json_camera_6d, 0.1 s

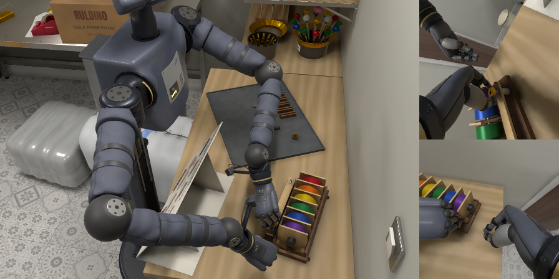R 149 317 1184, 1 30 95, 90 42 -14, 0, tips 13 38 123, 19 48 125, 7 44 68, -10 41 61, -21 40 55. L 195 261 1283, 47 71 53, 24 -68 70, 10, tips 15 -28 124, 15 -63 125, 7 -45 63, -10 -43 56, -22 -41 51. Base. Camera 1170, -4 -72 -69
{"right": {"position": [0.149, 0.317, 1.184], "rotation": [0.444, -0.857, 0.263, 0.896, 0.420, -0.144], "gripper": 0.000, "thumb": [0.013, 0.038, 0.123], "index": [0.019, 0.048, 0.125], "middle": [0.007, 0.044, 0.068], "ring": [-0.010, 0.041, 0.061], "little": [-0.021, 0.040, 0.055]}, "left": {"position": [0.195, 0.261, 1.283], "rotation": [-0.849, 0.199, 0.490, 0.243, -0.675, 0.696], "gripper": 0.010, "thumb": [0.015, -0.028, 0.124], "index": [0.015, -0.063, 0.125], "middle": [0.007, -0.045, 0.063], "ring": [-0.010, -0.043, 0.056], "little": [-0.022, -0.041, 0.051]}, "base": [0.000, 0.000, 0.000]}

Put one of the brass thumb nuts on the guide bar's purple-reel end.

{"right": {"position": [0.149, 0.317, 1.185], "rotation": [0.444, -0.856, 0.263, 0.896, 0.420, -0.144], "gripper": 0.000, "thumb": [0.014, 0.042, 0.122], "index": [0.019, 0.050, 0.125], "middle": [0.007, 0.044, 0.067], "ring": [-0.010, 0.041, 0.060], "little": [-0.021, 0.040, 0.055]}, "left": {"position": [0.195, 0.261, 1.283], "rotation": [-0.849, 0.199, 0.490, 0.243, -0.675, 0.696], "gripper": 0.000, "thumb": [0.016, -0.044, 0.120], "index": [0.017, -0.048, 0.120], "middle": [0.007, -0.045, 0.063], "ring": [-0.011, -0.043, 0.055], "little": [-0.021, -0.041, 0.052]}, "base": [0.000, 0.000, 0.000]}
